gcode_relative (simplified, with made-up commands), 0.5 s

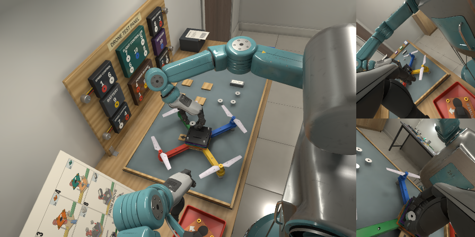R 521 -109 100, -1 1 -100, -100 -10 1, 20, tips 15 28 124, 24 63 125, 6 63 125. L 395 194 182, 0 0 -100, -8 100 0, 96, tips 15 12 123, 21 -104 125, 4 -106 125. Base. Camera 234 378 778, 38 -54 -75, -88 -47 -11

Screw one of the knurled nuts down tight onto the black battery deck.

T1 G91 G1 X0.2 Y-1.3 Z-1.2 A0.2 B-0.1 C-31.1 S0.0
T1 M100 (thumb) 1.2 15.0 -3.8
T1 M100 (index) -1.0 -3.2 -2.2
T1 M100 (middle) 0.0 -3.1 -2.2
